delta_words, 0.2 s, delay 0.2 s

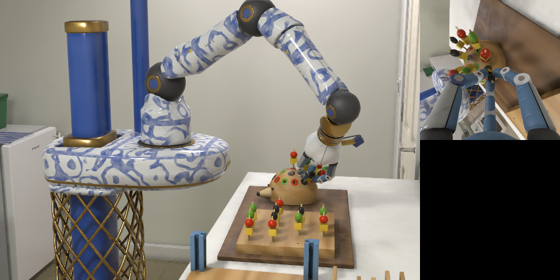R 249 405 1528, -16 76 63, -24 59 -77, 12, tips 0 -13 147, 13 7 147, -12 7 147. Base. Camera 503, 0 20 98, 100 1 0

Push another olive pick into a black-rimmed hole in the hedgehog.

R left 2 down 6 away 6 tipaway 0 close 12t500505498i493497497m507495496 B500500500
